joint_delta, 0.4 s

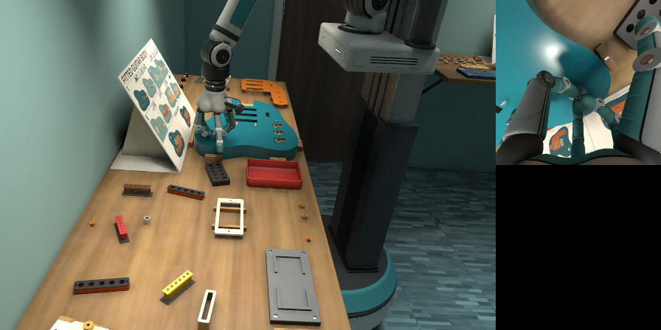R joints -24 51 100 0 28 35, 542 221 50, 0 0 -100, 98 -18 0, 8, tips 0 -14 132, 106 -35 133, 7 8 133, -8 9 132, -106 -34 133. Torso joints 830. Base. Camera 602 1373 600, -13 -86 -49, -99 11 7

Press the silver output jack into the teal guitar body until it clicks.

R500526486500489500492t500506496i505499496m496496497r503496496l495498496 B500500500
